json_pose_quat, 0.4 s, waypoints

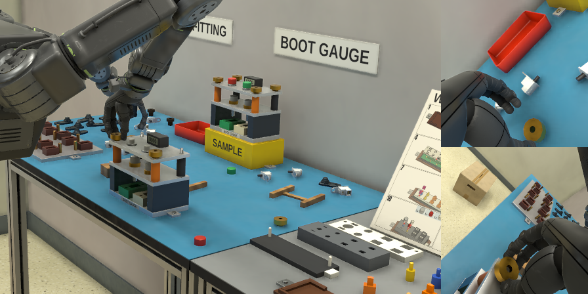R 351 36 139, 0 0 -100, -11 99 0, 18, tips 8 23 104, 21 55 105, 4 53 104, -9 36 47, -18 35 43. L 585 426 43, 0 0 -100, -100 -3 0, 42, tips 12 -12 104, 19 -66 105, 5 -67 105, -8 -34 55, -18 -33 50. Base. Camera -338 -1383 549, 54 80 -27, 83 -55 4
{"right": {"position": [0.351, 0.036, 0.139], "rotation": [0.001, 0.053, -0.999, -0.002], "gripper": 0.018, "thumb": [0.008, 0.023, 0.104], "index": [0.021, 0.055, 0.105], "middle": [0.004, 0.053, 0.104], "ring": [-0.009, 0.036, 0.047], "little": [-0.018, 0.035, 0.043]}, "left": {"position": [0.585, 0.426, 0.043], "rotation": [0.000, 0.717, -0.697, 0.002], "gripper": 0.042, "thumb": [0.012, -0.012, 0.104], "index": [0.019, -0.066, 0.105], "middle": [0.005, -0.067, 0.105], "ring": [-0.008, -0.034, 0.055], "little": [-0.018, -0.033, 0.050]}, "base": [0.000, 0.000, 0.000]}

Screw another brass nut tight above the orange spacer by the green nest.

{"right": {"position": [0.350, 0.035, 0.138], "rotation": [0.000, -0.065, -0.998, -0.001], "gripper": 0.001, "thumb": [0.026, 0.053, 0.091], "index": [0.017, 0.037, 0.098], "middle": [0.005, 0.044, 0.100]}, "left": {"position": [0.585, 0.425, 0.043], "rotation": [0.000, 0.716, -0.698, 0.002], "index": [0.019, -0.067, 0.105], "little": [-0.018, -0.033, 0.049]}}
